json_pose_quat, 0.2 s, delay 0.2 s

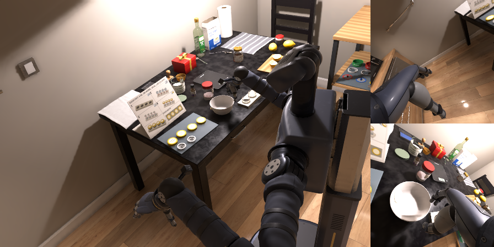R 454 -541 857, 1 -1 -100, 60 -80 1, 57, tips 15 11 124, 24 83 125, 6 82 125, -10 40 66, -21 39 59. L 430 399 1028, 0 0 -100, -99 17 0, 96, tips 15 12 123, 21 -106 124, 4 -106 125, -13 -107 122, -28 -104 102. Base. Camera -2 895 1875, 38 -69 -61, -92 -37 -15
{"right": {"position": [0.454, -0.541, 0.857], "rotation": [0.005, 0.948, 0.318, 0.002], "gripper": 0.057, "thumb": [0.015, 0.011, 0.124], "index": [0.024, 0.083, 0.125], "middle": [0.006, 0.082, 0.125], "ring": [-0.010, 0.040, 0.066], "little": [-0.021, 0.039, 0.059]}, "left": {"position": [0.430, 0.399, 1.028], "rotation": [0.000, -0.644, 0.765, 0.000], "gripper": 0.096, "thumb": [0.015, 0.012, 0.123], "index": [0.021, -0.106, 0.124], "middle": [0.004, -0.106, 0.125], "ring": [-0.013, -0.107, 0.122], "little": [-0.028, -0.104, 0.102]}, "base": [0.000, 0.000, 0.000]}

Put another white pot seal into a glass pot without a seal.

{"right": {"position": [0.500, -0.449, 0.855], "rotation": [0.004, 0.953, 0.302, 0.002], "index": [0.024, 0.082, 0.125], "little": [-0.022, 0.039, 0.059]}, "left": {"position": [0.431, 0.399, 1.028], "rotation": [0.000, -0.644, 0.765, -0.001]}}
